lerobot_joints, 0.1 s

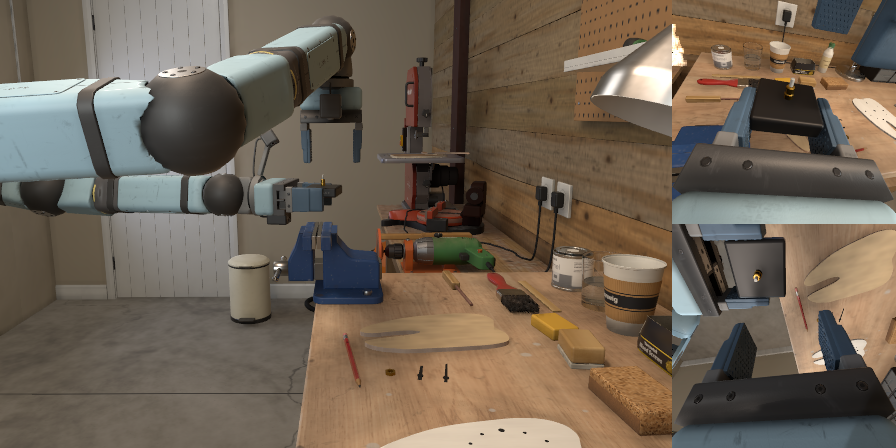R joints 93 52 -76 81 89 -107 -15, 668 -439 277, 0 0 -100, 69 -72 0, 67. L joints 71 -22 -77 48 -15 -11 78, 686 -392 202, 56 -83 0, -83 -56 0, 55. Torso joints 281. Camera 32 -1099 341, 69 70 -19, 72 -70 -1
{"right_j1.pos": 92.8, "right_j2.pos": 52.2, "right_j3.pos": -75.5, "right_j4.pos": 80.8, "right_j5.pos": 88.9, "right_j6.pos": -106.8, "right_j7.pos": -14.9, "right_grip.pos": 71, "left_j1.pos": 70.8, "left_j2.pos": -21.7, "left_j3.pos": -76.8, "left_j4.pos": 47.5, "left_j5.pos": -14.7, "left_j6.pos": -10.8, "left_j7.pos": 77.7, "left_grip.pos": 59, "t1.pos": 280.8}

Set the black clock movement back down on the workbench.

{"right_j1.pos": 91.8, "right_j2.pos": 48.5, "right_j3.pos": -75.4, "right_j4.pos": 79.7, "right_j5.pos": 88.2, "right_j6.pos": -106.0, "right_j7.pos": -5.5, "right_grip.pos": 71, "left_j1.pos": 70.8, "left_j2.pos": -21.8, "left_j3.pos": -76.8, "left_j4.pos": 47.3, "left_j5.pos": -14.7, "left_j6.pos": -10.7, "left_j7.pos": 77.7, "left_grip.pos": 48, "t1.pos": 280.9}
